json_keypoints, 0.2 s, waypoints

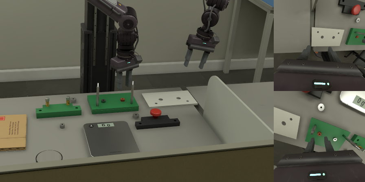R 379 11 97, 0 0 -100, 42 -91 0, 33. L 358 314 162, 0 -21 -98, 0 -98 21, 60. Base. Camera 1963 -413 917, -85 26 -46, 26 96 7
{"right": {"points": [379.1, 10.7, 217.1, 368.0, 35.1, 97.2, 390.3, -12.6, 97.0]}, "left": {"points": [358.3, 339.1, 279.0, 358.4, 274.8, 170.1, 358.2, 352.6, 153.3]}, "base": [0.0, 0.0, 0.000]}

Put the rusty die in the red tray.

{"right": {"points": [379.1, 10.6, 213.3, 368.0, 34.8, 93.4, 390.3, -12.8, 93.2]}, "left": {"points": [358.3, 339.4, 278.9, 358.5, 275.0, 170.1, 358.2, 352.9, 153.2]}, "base": [0.0, -0.1, 0.000]}
